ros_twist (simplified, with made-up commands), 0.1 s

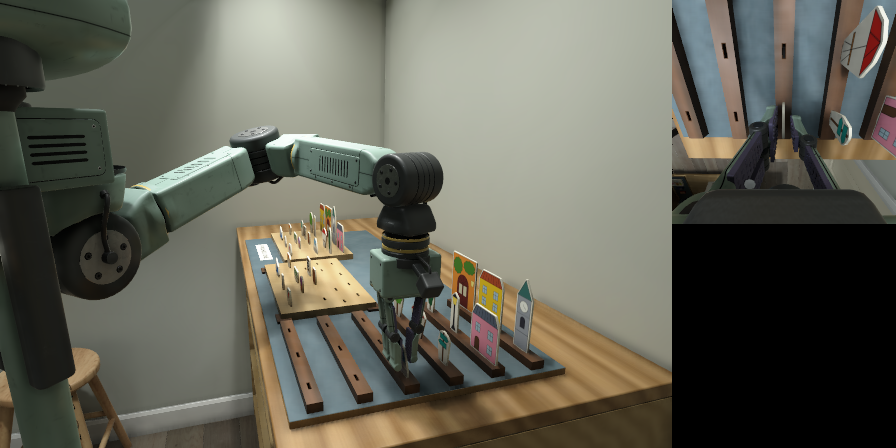R 456 -357 56, 0 0 -100, 71 -70 0, 16. Base. Camera -54 -545 369, 84 49 -23, 50 -87 -1

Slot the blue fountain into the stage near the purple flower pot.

twist: {linear: {x: 0.001, y: -0.001, z: 0.003}, angular: {x: 0.00, y: 0.00, z: 0.00}}
gripper: {position: 0.000}
cmd_vel: {linear: {x: 0.000, y: 0.000}, angular: {z: 0.00}}
